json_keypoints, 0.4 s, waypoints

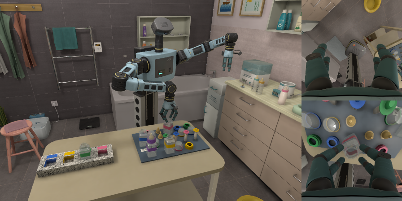R 383 -218 122, 0 0 -100, -25 -97 0, 35, tips 19 -26 131, 19 26 131, -19 25 131, -19 -26 131. L 428 365 369, 0 0 -100, 52 -86 0, 112, tips 19 66 131, 19 -66 131, -19 -66 131, -19 66 131. Base. Camera 1119 -1019 757, -68 60 -42, 66 75 0
{"right": {"points": [382.8, -217.5, 241.5, 389.6, -191.2, 121.4, 375.8, -244.8, 121.7], "thumb": [18.9, -26.0, 131.0], "index": [18.6, 25.6, 131.3], "middle": [-18.6, 25.2, 131.1], "ring": [-18.6, -26.0, 131.1]}, "left": {"points": [428.0, 364.8, 488.8, 461.8, 308.3, 368.7, 393.9, 421.2, 368.8], "thumb": [18.6, 66.1, 131.0], "index": [18.6, -66.1, 131.1], "middle": [-18.6, -66.1, 131.0], "ring": [-18.6, 66.1, 131.0]}, "base": [0.0, 0.0, 0.000]}

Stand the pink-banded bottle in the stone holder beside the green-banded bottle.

{"right": {"points": [382.6, -217.6, 235.3, 389.6, -190.9, 115.2, 375.7, -244.8, 115.3], "thumb": [18.9, -26.3, 131.3], "index": [18.6, 25.5, 131.4], "middle": [-18.6, 25.1, 131.2], "ring": [-18.6, -25.9, 131.1]}, "left": {"points": [428.3, 364.6, 488.7, 462.0, 308.3, 368.6, 394.1, 421.1, 368.8]}, "base": [-0.1, -0.1, 0.000]}
